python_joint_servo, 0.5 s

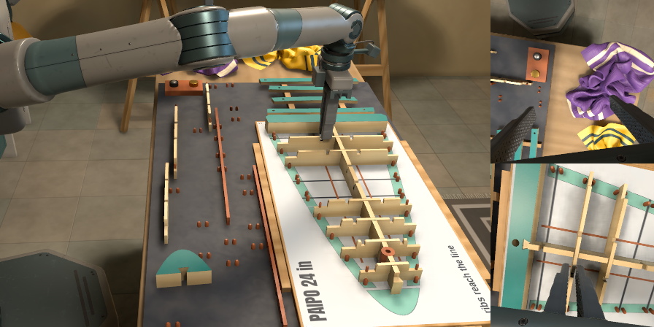R joints 111 31 -124 57 -62 81 33, 766 -356 956, 0 0 -100, -25 -97 0, 13. L joints 118 30 -99 85 -67 97 -126, 639 173 1105, 0 0 -100, 0 100 0, 128. Torso joints 619. Base. Camera 138 -1313 1620, 34 76 -56, 92 -38 4
right.servo_j([1.936, 0.537, -2.170, 0.993, -1.083, 1.422, 0.581])
right.gripper.move(0.013)
left.servo_j([2.059, 0.524, -1.730, 1.478, -1.163, 1.698, -2.195])
left.gripper.move(0.128)
torso.move(0.619)
base.move(0.000, 0.000, 0.000)

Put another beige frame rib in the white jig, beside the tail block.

right.servo_j([2.107, 0.721, -2.136, 1.606, -1.178, 1.380, 0.405])
right.gripper.move(0.030)
left.servo_j([2.059, 0.524, -1.730, 1.477, -1.163, 1.698, -2.196])
